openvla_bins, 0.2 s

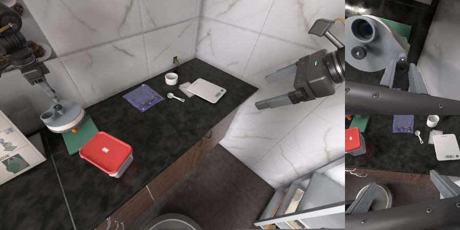R 255 -66 383, -50 21 84, 54 -69 49, 110. L -512 -99 592, 1 65 76, -65 -58 50, 26. Base. Camera 612, 0 -66 -75

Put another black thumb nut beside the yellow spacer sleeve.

128 128 128 128 128 128 255 128 130 131 128 128 128 0 128 128 128
